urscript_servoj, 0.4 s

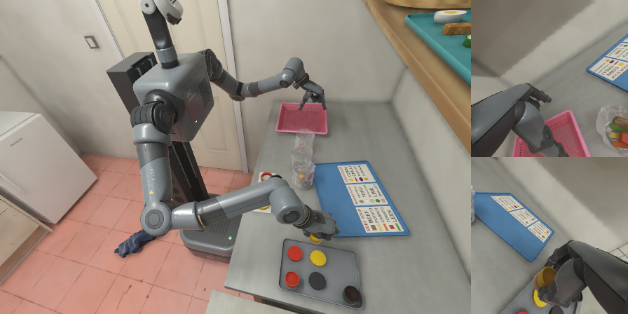R joints 12 51 -15 106 46 -62 10, 591 -324 112, 1 -1 -100, 96 29 1, 36, tips 17 20 124, 26 72 125, 6 72 124, -13 41 59. L joints 13 36 -10 119 20 -89 36, 566 297 188, 0 0 -100, -98 -18 0, 69, tips 17 13 122, 29 -101 125, 6 -44 75, -13 -40 66. Torso joints 699. Base. Camera 503 -676 780, -27 67 -69, 96 25 -13
servoj([0.2037, 0.8823, -0.2671, 1.8477, 0.8039, -1.0836, 0.1727]) # right
rq_move(160) # right
set_thumb([0.017, 0.020, 0.124]) # right
set_index([0.026, 0.072, 0.125]) # right
set_middle([0.006, 0.072, 0.124]) # right
set_ring([-0.013, 0.041, 0.059]) # right
servoj([0.2230, 0.6299, -0.1757, 2.0697, 0.3492, -1.5449, 0.6265]) # left
rq_move(72) # left
set_thumb([0.017, 0.013, 0.122]) # left
set_index([0.029, -0.101, 0.125]) # left
set_middle([0.006, -0.044, 0.075]) # left
set_ring([-0.013, -0.040, 0.066]) # left
set_torso([0.699])
set_base([0.000, 0.000, 0.0000])

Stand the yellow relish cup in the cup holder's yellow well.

servoj([-0.0677, 0.8931, -0.2679, 2.2238, 0.6555, -1.1169, 0.2980]) # right
rq_move(199) # right
set_thumb([0.017, 0.027, 0.123]) # right
set_index([0.026, 0.069, 0.124]) # right
set_middle([0.006, 0.069, 0.124]) # right
servoj([0.2228, 0.6299, -0.1759, 2.0693, 0.3484, -1.5439, 0.6265]) # left
rq_move(71) # left
set_index([0.029, -0.105, 0.124]) # left
set_base([0.000, 0.000, 0.0001])
